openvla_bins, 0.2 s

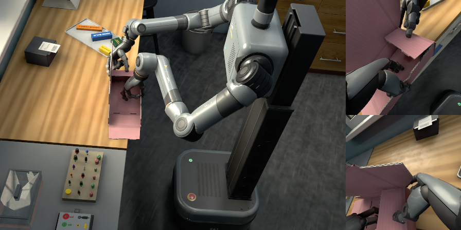R -250 -202 1854, 15 97 -18, -91 21 36, 44, tips 16 6 124, 27 90 125, 6 43 70, -13 40 62. L -148 -86 1799, 28 70 65, 94 -5 -35, 53, tips 26 -39 123, 29 -106 123, 6 -111 122, -12 -32 90. Base. Camera 2095, 11 -66 -74

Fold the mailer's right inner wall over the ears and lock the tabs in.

129 134 129 135 125 161 114 128 127 128 128 129 128 128 128 127 128 129 128 128 128 128 128 128 128 101 128 128 128 128 128 128 128 128 128 128 128 128 128 128 128
